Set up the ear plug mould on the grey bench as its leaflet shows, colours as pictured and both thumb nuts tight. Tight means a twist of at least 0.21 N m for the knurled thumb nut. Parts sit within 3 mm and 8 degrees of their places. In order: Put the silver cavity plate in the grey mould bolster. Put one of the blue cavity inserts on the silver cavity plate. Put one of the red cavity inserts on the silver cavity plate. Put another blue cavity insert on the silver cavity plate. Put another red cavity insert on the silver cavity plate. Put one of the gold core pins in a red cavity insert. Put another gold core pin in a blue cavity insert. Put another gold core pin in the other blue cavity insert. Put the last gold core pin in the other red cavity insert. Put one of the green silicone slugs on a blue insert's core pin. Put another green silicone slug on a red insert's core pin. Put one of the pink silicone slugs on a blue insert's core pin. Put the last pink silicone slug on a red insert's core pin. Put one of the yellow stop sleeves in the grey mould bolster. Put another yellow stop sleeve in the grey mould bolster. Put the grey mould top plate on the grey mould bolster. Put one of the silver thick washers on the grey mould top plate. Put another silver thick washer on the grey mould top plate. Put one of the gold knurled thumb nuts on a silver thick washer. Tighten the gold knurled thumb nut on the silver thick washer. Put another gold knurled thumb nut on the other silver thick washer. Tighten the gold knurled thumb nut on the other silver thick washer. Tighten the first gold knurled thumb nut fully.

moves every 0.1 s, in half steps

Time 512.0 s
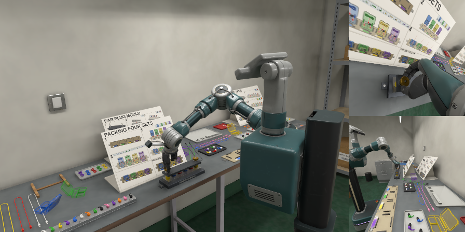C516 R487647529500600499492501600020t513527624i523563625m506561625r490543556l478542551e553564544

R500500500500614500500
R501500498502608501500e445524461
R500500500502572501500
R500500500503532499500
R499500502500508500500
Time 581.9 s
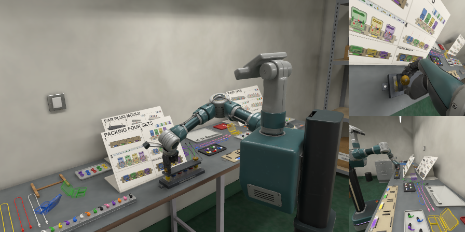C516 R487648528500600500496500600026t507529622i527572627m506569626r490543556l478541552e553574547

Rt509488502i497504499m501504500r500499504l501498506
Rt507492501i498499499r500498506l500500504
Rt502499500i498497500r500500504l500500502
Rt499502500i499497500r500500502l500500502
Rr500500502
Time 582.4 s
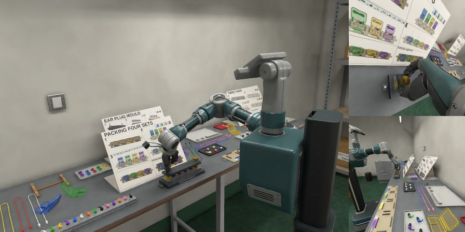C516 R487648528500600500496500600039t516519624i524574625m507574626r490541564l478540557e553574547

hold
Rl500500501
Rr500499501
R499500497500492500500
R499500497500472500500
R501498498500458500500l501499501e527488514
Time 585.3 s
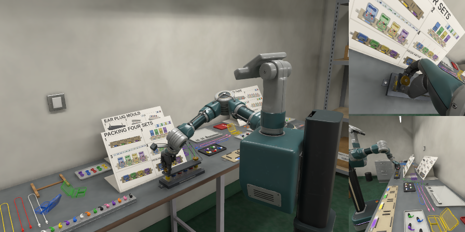C516 R487648529500600500462500593020t515528624i524564625m506563625r491540559l479539554e560572551

R499498497500522500500t503524492l500501498
R499498497502526501500r499501498
R501498498502518501500
hold
Rt507524492i497489497r500502499l500501499
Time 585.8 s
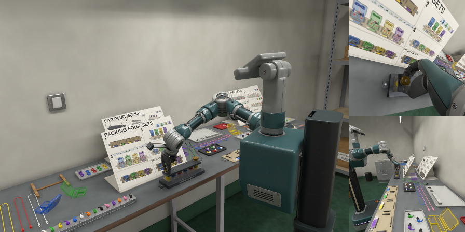C516 R486648528500600501475499597020t512528624i524563625m506563626r490542556l478541551e557573550

hold
R501498498500502500500
R501498498500514500500t508524492
R502498496500528500500
R502498496500526500500
Rt510525492m499486494
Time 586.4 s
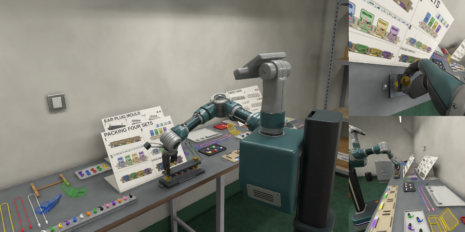C516 R486648528500600500489500599020t511528624i524563625m506564626r490543556l478541551e555574548

hold
hold
R503498499500516500500e487496490
R503498499500530500500t511525491i498489496
R503498497500526500500
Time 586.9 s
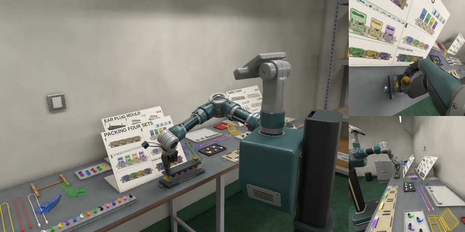C516 R486648528500600500501500600019t515528624i524561625m506564626r490543556l478541551e553574547

hold
Rt507524492m499484493
hold
hold
R505498498501518498500
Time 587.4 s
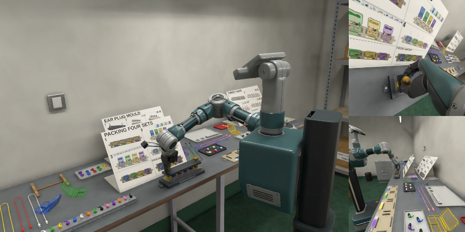C516 R486648528499600500503500600019t516528624i524562625m506565626r490543556l478541551e552574547

R505498498500530500500
R505500498500526500500
hold
R506498496
hold
hold
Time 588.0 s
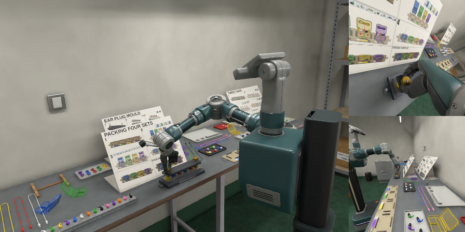C516 R486648529499600500516500599019t515528624i524561625m505565626r490543556l478541551e550575545

R506498496501518498500
R506498496501530498500t506524492i498491497e479496482
R506498496501526498500
R506498496500512500500
hold
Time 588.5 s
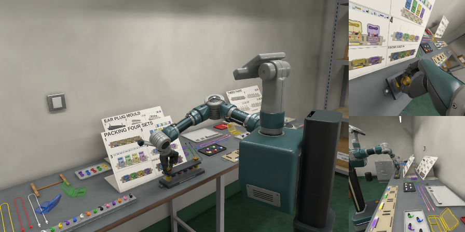C516 R486648528499600501530499595019t515529624i525562625m505564626r490543556l478541551e547575543

hold
R503500497498518499500e488494488
R503498497498530499500e482488481
R503498497501526498500
hold
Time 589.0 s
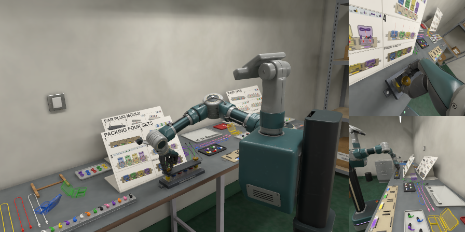C516 R486648529500600501543499590019t512529624i525561625m505564626r490543556l478541551e545573541

hold
Rt508518495i498492498m501488495
R506498496500502500500t503506499i499497500m500496499
Rt500499500i500501500m500501500
Rt500499500i499502500m499501500
Rt500499500i499502500m500502500
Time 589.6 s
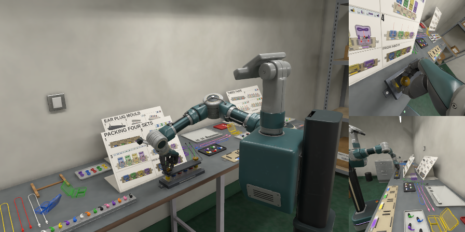C516 R486648529500600501543499590024t512526624i525565626m505566626r490543556l478541551e545573541

Rt500499500i499501500m500503500
Rt500495499i500505499m500506499r500499501l500499501
R499500497t502491499i500511499m500508499r500497503l501498503
Rt502493500i499509499m501506499r500498506l500498505
Rt502497501i499505501
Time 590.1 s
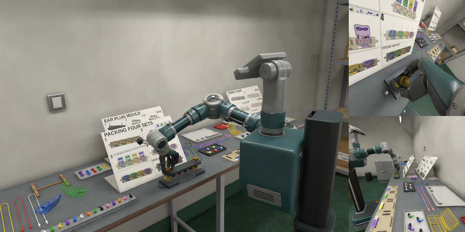C516 R487648528500600501544500590041t514518624i524574625m506574625r490540560l478539555e545573541

Rt501501501i499501501r500500503l500500502
Rr500500502l501500502
Rr500500502
Rr500500502
Rr500500502l500500502
Rr500500502
R501488498l500500502
R501470498
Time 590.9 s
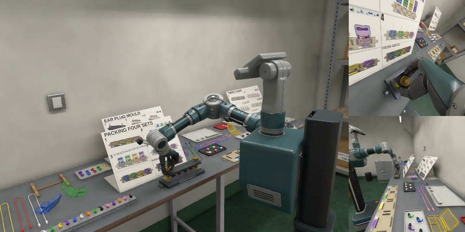C516 R486648528500600501544500590040t515519625i524575626m506575625r490540565l479539559e545573541

R515458506500494500500e520460504
R536458522500482500500e547438516
R563470545500468500500e579446539
R582484562500458500500e609470561
R593496571501452498500e630498572
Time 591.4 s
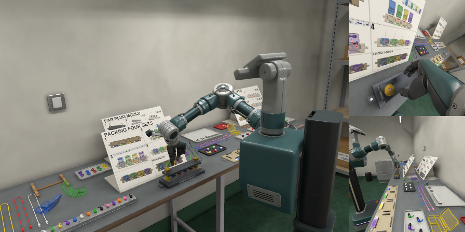C516 R497640537500600500525500597040t515519625i524575626m506575625r490540566l479539560e560562548

R597500573501450498500e646506566
R595502568501450498500e653512554
R590498563500452500500e658516538
R573508552500462500500e633524525
R547526533500476500500e585534515
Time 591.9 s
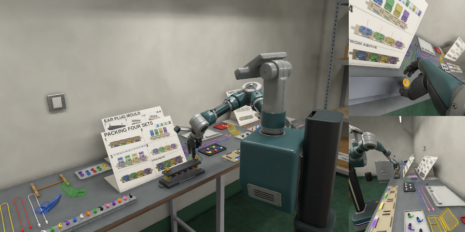C516 R520640555499600500484500599040t515519625i524575626m506575625r490540566l479539560e597565560

R522530514501488498500e539532510
R507518503
hold
hold
hold
hold
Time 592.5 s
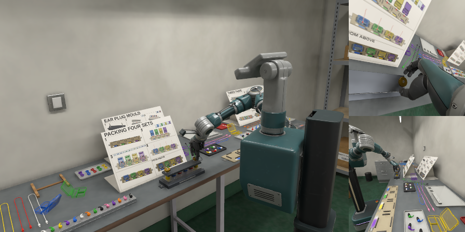C516 R523644557500600500479500598040t515519625i524575626m506575625r490540566l479539560e602569562

hold
hold
R499508497t500501500i500498500m500498500
R497516497
R499518497
R499514497
